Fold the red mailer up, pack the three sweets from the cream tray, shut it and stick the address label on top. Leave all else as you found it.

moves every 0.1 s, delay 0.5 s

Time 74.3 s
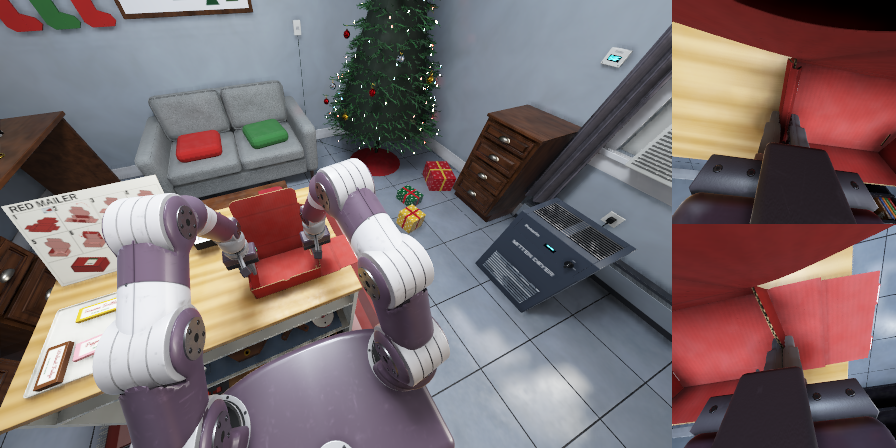C549 R480675372498600506594500535005e502562333 L425672349501600500593499536011e432560308 E479549

hold
L499505501500501499504
L499509500
L499511500
L500512500499501502500
L500513499
hold
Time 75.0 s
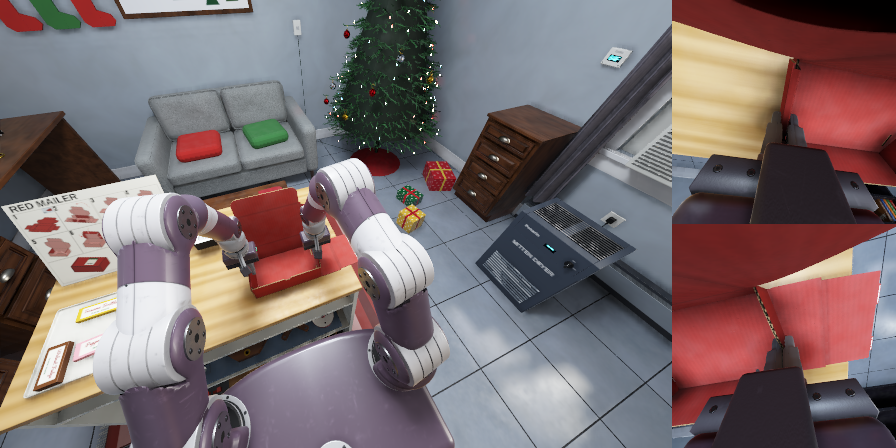C549 R480675372498600506594500535005e502562333 L425671349500600499593501536011e432559308 E479549

hold
L500516499500501499507
L501518498501501497500
hold
L500518497499501499507
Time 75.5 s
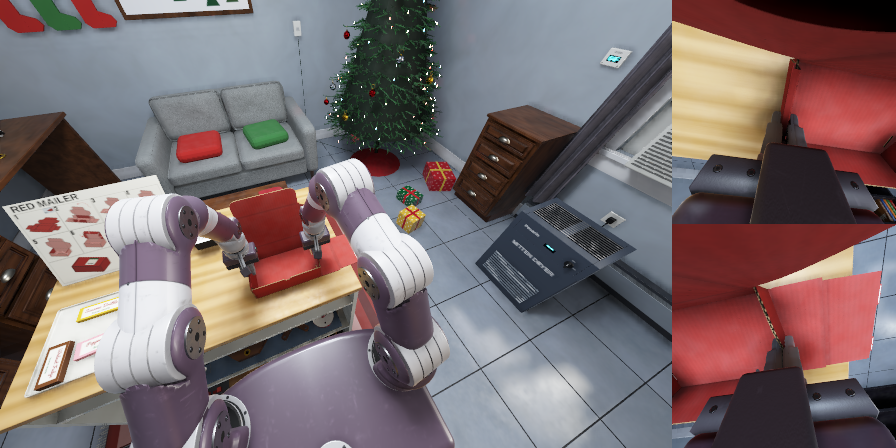C549 R480675372498600506593500535005e501563333 L425672350500600500593500536011e432560309 E479549

hold
hold
hold
L501508499500501493510
L502500500502501488508
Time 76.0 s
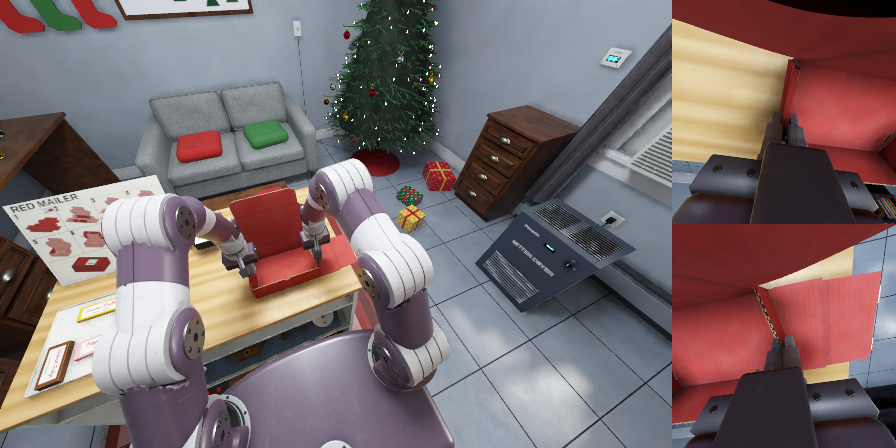C549 R480675372498600506593500536005e501563334 L425672350502600502593498536011e431560309 E479549

L499490503505500486500
L499494500505500487497
L499502500504500492500
L499508500502500497497
L500511500
L500513500
